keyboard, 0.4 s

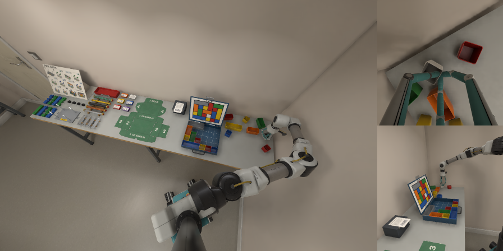R 656 1071 492, 13 99 4, -94 14 -30, 0, tips 0 -7 199, 4 3 199, -4 3 199. Base. Head -25 60. Camera 1977, -1 87 49, 100 1 0

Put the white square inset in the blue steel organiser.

> a53 r44 s5 q15 z17
